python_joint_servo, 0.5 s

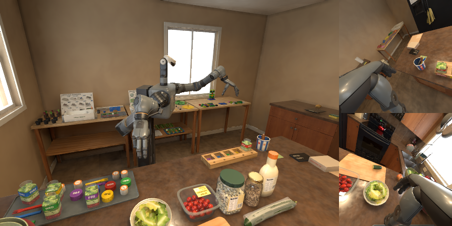R joints -44 36 76 130 45 -103 44, 112 -675 301, 2 1 -100, 15 -99 -1, 69, tips 16 4 124, 27 89 125, 6 89 125, -13 40 66. L joints 67 62 -36 113 65 -96 56, 600 171 409, 0 0 -100, -100 0 0, 96, tips 17 13 122, 29 -106 123, 6 -107 125, -18 -107 121. Torso joints 782. Base. Camera 345 -1300 701, -18 93 -32, 98 19 1
right.servo_j([-0.770, 0.632, 1.334, 2.266, 0.782, -1.791, 0.764])
right.gripper.move(0.069)
right.move_thumb(0.016, 0.004, 0.124)
right.move_index(0.027, 0.089, 0.125)
right.move_middle(0.006, 0.089, 0.125)
right.move_ring(-0.013, 0.040, 0.066)
left.servo_j([1.177, 1.083, -0.629, 1.976, 1.129, -1.679, 0.975])
left.gripper.move(0.096)
left.move_thumb(0.017, 0.013, 0.122)
left.move_index(0.029, -0.106, 0.123)
left.move_middle(0.006, -0.107, 0.125)
left.move_ring(-0.018, -0.107, 0.121)
torso.move(0.782)
base.move(0.000, 0.000, 0.000)

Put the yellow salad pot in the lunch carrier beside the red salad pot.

right.servo_j([-0.816, 0.406, 1.428, 2.131, 0.614, -1.702, 0.732])
right.move_thumb(0.017, 0.004, 0.124)
left.servo_j([1.179, 1.084, -0.629, 1.975, 1.129, -1.681, 0.975])
torso.move(0.781)
